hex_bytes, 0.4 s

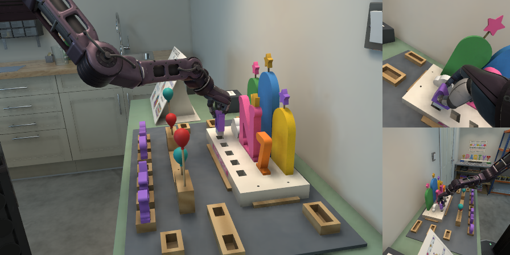R 71 339 998, -3 96 26, 99 -1 14, 8, tips 12 25 104, 13 52 105, 6 38 52, -8 35 47, -18 35 43. Base. Camera 463, -2 36 93, 100 6 0

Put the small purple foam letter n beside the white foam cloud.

7FA7ED7FD800800800FFF800800800800800800800800800800800800800800800800800800
